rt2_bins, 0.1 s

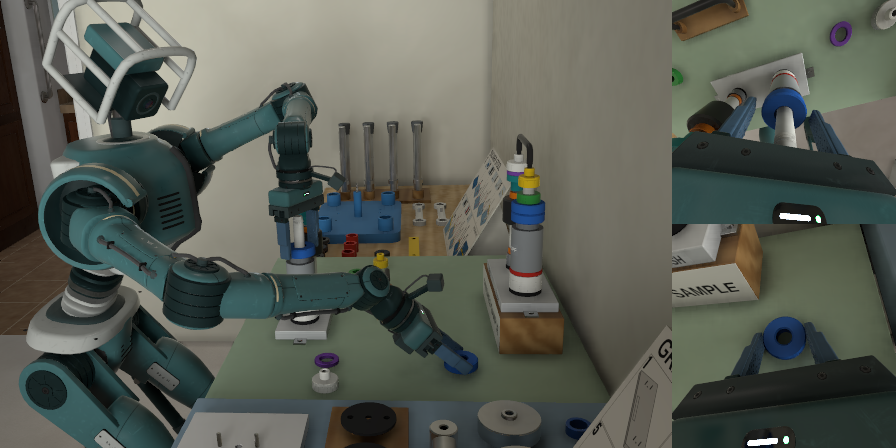R 665 -219 19, 73 11 -67, 16 -99 1, 56. L 375 -60 170, 0 0 -100, -50 -87 0, 74. Base. Camera 577 -1297 596, -10 95 -29, 99 9 -5

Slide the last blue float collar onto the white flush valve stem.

0 125 129 134 128 128 132 142 128 129 142 128 128 130 82 128 128 128
